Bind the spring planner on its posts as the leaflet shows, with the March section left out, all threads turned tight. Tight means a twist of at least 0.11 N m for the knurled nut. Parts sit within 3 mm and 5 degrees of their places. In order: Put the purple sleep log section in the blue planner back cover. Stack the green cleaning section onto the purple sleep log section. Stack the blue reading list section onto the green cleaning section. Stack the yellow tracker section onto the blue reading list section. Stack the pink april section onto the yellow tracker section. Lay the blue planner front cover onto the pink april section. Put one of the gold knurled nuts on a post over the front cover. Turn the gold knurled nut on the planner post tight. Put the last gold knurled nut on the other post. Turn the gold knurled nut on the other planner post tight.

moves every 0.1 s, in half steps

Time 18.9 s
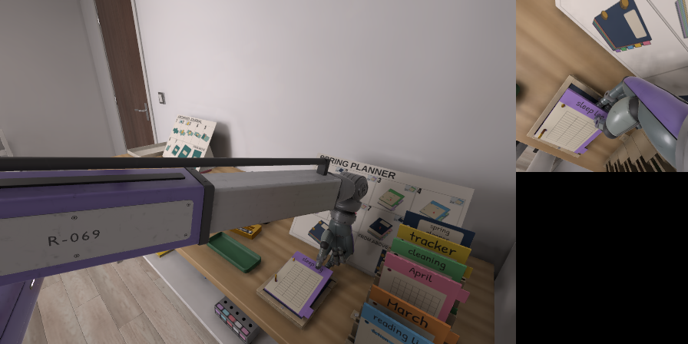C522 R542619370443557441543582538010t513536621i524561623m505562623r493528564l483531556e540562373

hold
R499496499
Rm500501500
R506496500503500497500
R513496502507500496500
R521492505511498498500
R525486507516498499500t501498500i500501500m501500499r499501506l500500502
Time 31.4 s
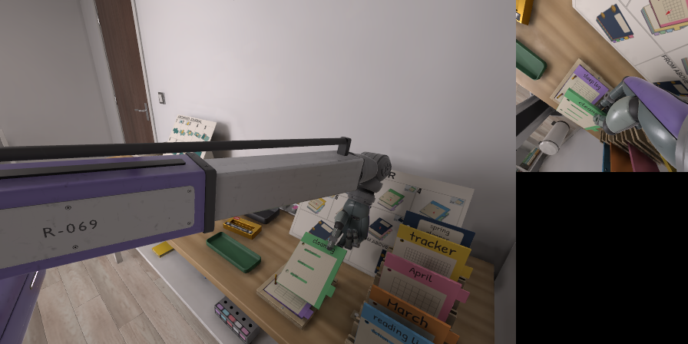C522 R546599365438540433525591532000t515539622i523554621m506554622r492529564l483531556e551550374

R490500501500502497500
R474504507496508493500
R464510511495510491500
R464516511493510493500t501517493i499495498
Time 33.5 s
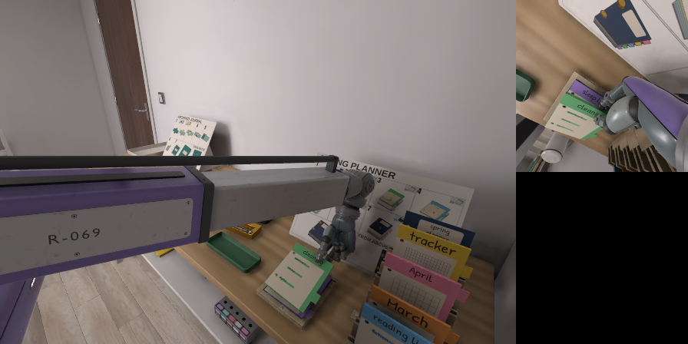C522 R541614370435542436532591527000t514539622i523554621m507555623r492529564l483531556e547562378

R500514497
R500518497503500492500
R499516499508500485500m498489495
R497512497509500481500
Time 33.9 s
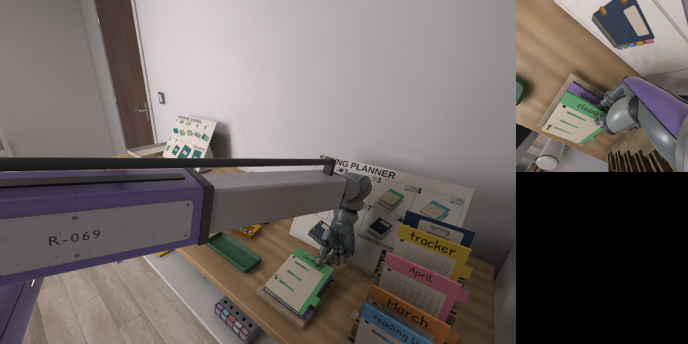C522 R542617370438547437537588529001t514539622i523554621m506555623r492529564l483531556e545564377

R497512497509500481500t503513495i499496499m499492496
Rt501505499i500498500m501498499
Rt500501500i500499500m501501500r500500501
Rt500500499i500499500m501501500r500501500
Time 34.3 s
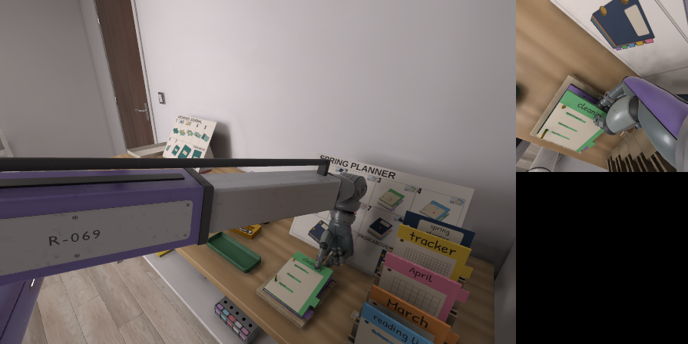C522 R542619370441553439543585532004t514537623i524556621m507556624r492529564l483531557e541564375

Rt500500499i499500500m500502500r500500499
Rt500500499r500500499
Rt500498500i499502501m500504500
Rt501496500i500505501m500505500r500500503l500499504
Ri500506501m500504499r499501507l500500504
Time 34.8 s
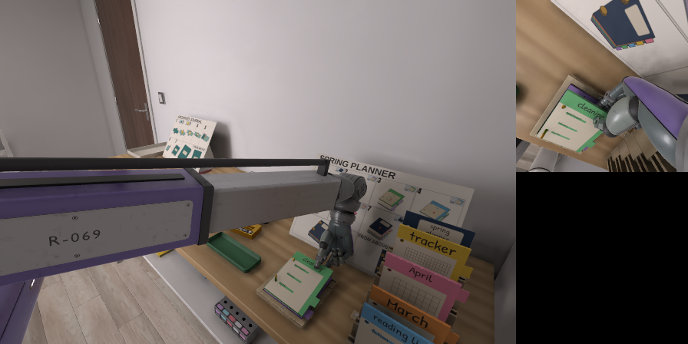C522 R542619370441553439543584532011t514534622i523559622m507561624r493529566l483531558e541563375

Rt501499500i501503501r499501505l500501507
Rm500500499r499502509l500500505
R499496499m500499500l500501508
Rr500501506
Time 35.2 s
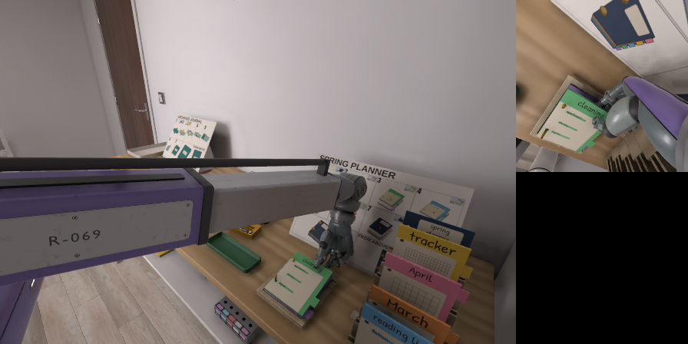C522 R542619370441553439543584532013t514533622i524561623m507561623r492531575l482531566e541563375

Rl500501506
R499496499l500501502
Rl500501502
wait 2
R506498497504502496500i500501500m500501500
R514496501507502493500t501499500m500502500l500500501
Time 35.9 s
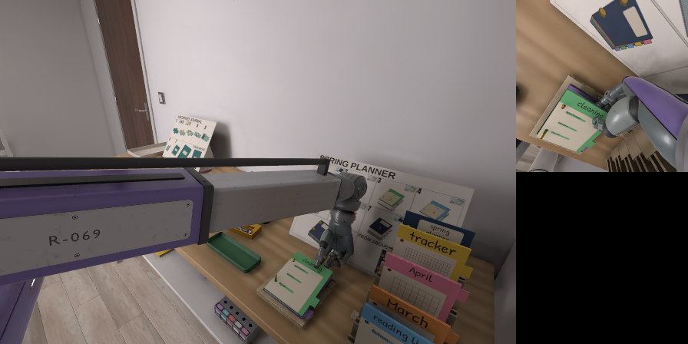C522 R542619370442555440545583533013t514533622i524562623m507562623r492531578l482532570e541563375

R521496502512500495500
R525494504511498498500i500501500
R529484506510498496500t500499500
R531470507509500495500
